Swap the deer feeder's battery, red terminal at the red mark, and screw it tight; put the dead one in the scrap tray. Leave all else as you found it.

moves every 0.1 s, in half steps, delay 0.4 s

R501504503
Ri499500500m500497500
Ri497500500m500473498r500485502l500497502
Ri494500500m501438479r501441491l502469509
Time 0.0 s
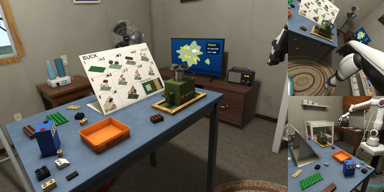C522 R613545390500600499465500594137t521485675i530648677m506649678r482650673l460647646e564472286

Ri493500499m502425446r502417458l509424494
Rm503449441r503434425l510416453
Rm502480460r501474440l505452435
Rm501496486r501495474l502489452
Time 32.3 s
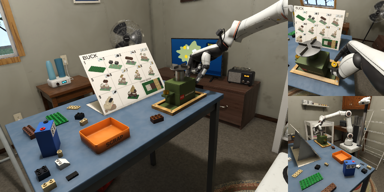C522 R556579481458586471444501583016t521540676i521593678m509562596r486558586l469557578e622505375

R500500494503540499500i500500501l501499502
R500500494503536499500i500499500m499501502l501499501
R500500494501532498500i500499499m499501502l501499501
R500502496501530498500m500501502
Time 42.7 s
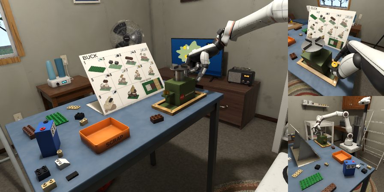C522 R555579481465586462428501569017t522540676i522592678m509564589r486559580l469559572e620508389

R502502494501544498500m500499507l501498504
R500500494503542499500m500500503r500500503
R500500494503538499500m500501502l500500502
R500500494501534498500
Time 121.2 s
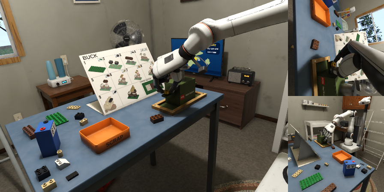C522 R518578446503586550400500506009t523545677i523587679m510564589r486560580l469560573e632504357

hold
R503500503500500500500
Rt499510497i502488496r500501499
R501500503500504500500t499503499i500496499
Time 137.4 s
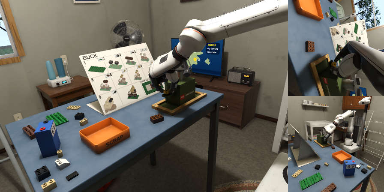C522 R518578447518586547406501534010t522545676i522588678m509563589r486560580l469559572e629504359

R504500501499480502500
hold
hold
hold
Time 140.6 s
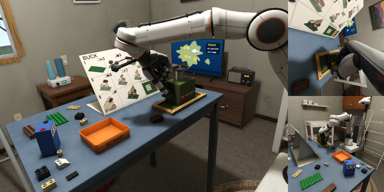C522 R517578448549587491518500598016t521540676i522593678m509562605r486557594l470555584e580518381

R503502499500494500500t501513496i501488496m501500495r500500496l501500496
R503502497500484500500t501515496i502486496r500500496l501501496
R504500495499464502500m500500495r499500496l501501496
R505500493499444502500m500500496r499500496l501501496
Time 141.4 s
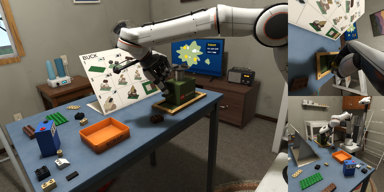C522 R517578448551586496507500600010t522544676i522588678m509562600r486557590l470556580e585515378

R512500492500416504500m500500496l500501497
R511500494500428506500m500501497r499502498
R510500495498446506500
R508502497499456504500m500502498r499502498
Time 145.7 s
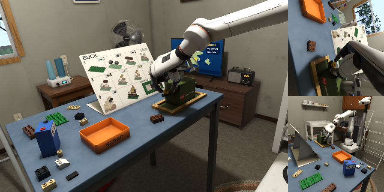C522 R518578447513587547404500528016t521541677i522592678m509564589r485560579l469559572e630504359

R495504507501578498500l501500502
R495504509501584498500m499500503r499500503l501500502
R495504509501584496500m499501502r500500503l501500502
R497504507500582496500m500501502r500500503l500500502
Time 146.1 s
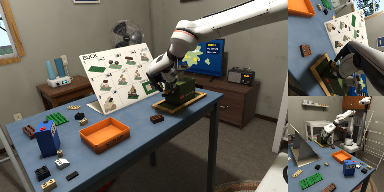C522 R517578447528587540417500556016t521540677i522593678m509562598r486559587l469557579e622504363

R499506508498580495500m500501502r500499502l500500502
R503506510498576495500m500501502r500499502
R502506505498556495500l501499501
R504506501498526495500m500501501l501499501
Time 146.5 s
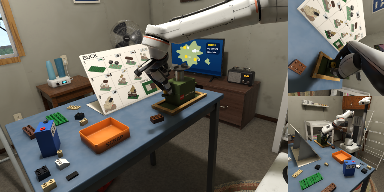C522 R517577448545588519463499593016t521540677i522593678m509560603r486558591l469557581e601507371

Rl501499501
R505504498
R503504497498500499500
R503502499
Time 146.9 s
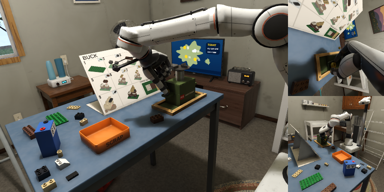C522 R517577448548588495512499599016t521540677i522593678m509561605r486557594l469556583e582517380

hold
Rt500506500i500494500
R503502499500498500500
Rt500505500i500494500
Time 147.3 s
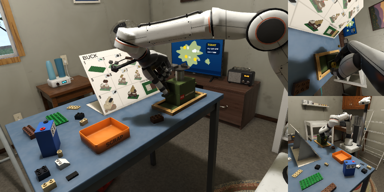C522 R517578448549587491518500598016t521540677i522593678m509562605r486557594l470555584e580518381

R504502500500496500500t500502499i500497499
R504502500500496500500t501507498i501492498m500500498r500500498l500500499
R503502499500496500500t501513496i502487496m500499495r500500496l500500496
R503500497500484500500t501516496i503484495r500500496l501501496
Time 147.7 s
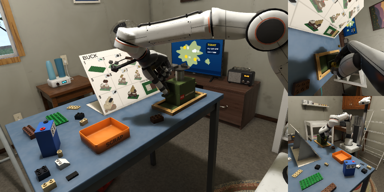C522 R517578448549587491518500598012t521543677i522590678m509562605r486557594l470555584e580518381

R504500495500464500500t501515496m500500495r500500496l501501496
R504500491501444503500m500500495r500500496l501501496
R504500489501428503500m500500496r500500496
R505500487501420503500t501516496m500500496r500501496l500501497
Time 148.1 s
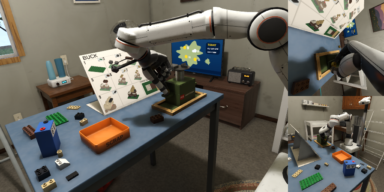C522 R517578448550586492515500599009t522545676i522588678m509562603r486557592l470555583e581518380

R507500488500416504500m500500496r500501496l500501497
R511500489500414506500m500500496r500501496l500501497
R512500492498416506500m500501496r499501496l500501497
R509500493500428504500
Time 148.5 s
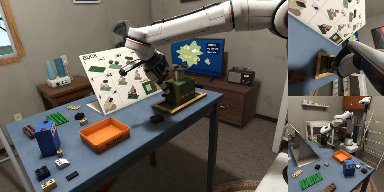C522 R517578448550586511477501597008t522545677i523587678m509561597r486557587l470557577e594510373

R508500495500446504500m500502498r499502498l500501499
R508500497499456504500
R508500497499458504500
R507500498499458504500t503515496m500500499r500502499
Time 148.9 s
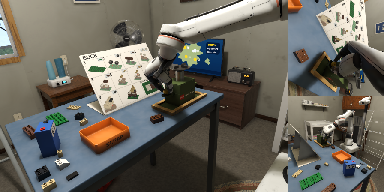C522 R517578447537586535430501571008t521545677i523587678m509562592r486558582l470558574e617504365

R507500498499460502500
R508500501499462502500
R508500501497464501500
R506500500497466501500
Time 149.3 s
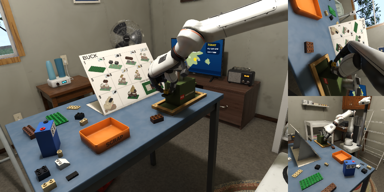C522 R518578447518586547406501534009t521545677i523587678m510564590r485559580l469559572e628504360

R504502501499474502500
R502502501499488502500
R502502501
hold
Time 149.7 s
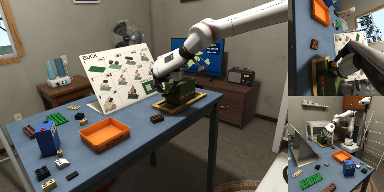C522 R518578447503586550400501505009t521545677i523587678m510564589r486561579l469559572e632504357

hold
R502500501
hold
R502498501
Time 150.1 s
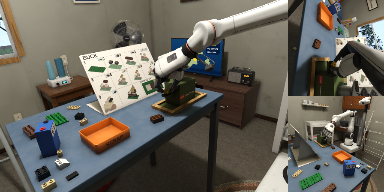C522 R518578447497586550400500493009t521545677i523587678m510564589r486561579l469559572e632504356

R500498500
R501496498
hold
R502498501
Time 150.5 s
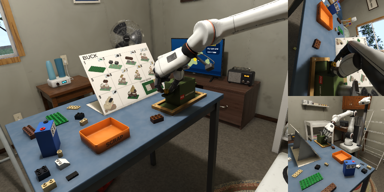C522 R518578447497587550400500494009t521545677i523587678m510564589r486561579l469559572e632504356

hold
hold
hold
R502492501
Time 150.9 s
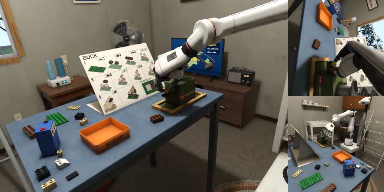C522 R518577446497587550400500494009t521545677i523587678m510564589r486561579l469559572e632504356

R502484501
R501478498
R498480495500502500500
R490480481500506500500
R479482464500510500500
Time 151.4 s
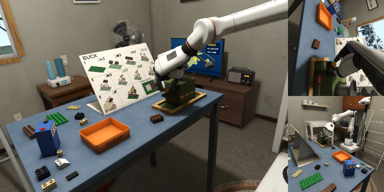C522 R518576447497587550400500494009t521545677i523587678m510564589r486561579l469559572e632504356

R466496444500514500500
R456514430500518500500t503516495i501486496
R451528421500520500500
R450532419500520500500
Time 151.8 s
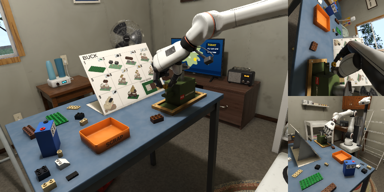C522 R516571444498587550400500497009t521545677i523587678m510564589r486561579l469559572e633504356

R449538416500520500500
R446542413499520502500
R451548421499520502500
R459552435499520502500
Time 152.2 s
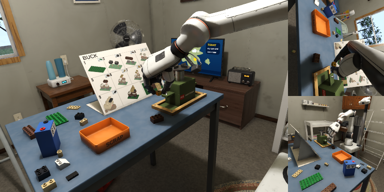C522 R507573429506586550401500511009t522546676i522588678m510564589r486561579l469559572e633504358

R473556458498514499500
R490558481498506499500
R499552497
R502542501
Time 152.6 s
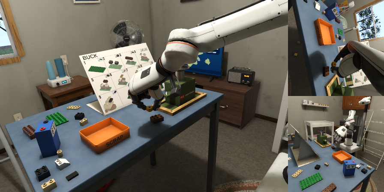C522 R498581413512586549403500524009t522546676i522588678m510564589r486561579l469559572e624504362

R502526501
hold
R502502501
Rt501514496i502485495
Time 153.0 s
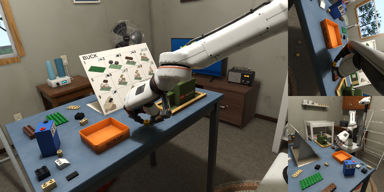C522 R494594407516587548405500531009t522546676i522588678m510564589r486561579l469559572e615504363

hold
hold
R502502501
R502504501500502500500
R502506501
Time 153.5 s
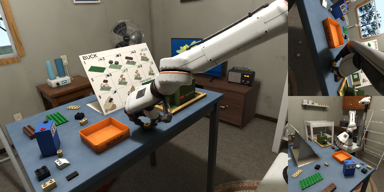C522 R494596407515587547405500530009t522546676i522588678m510564589r486561579l469559572e614504363

hold
R502504501
R502506501
hold
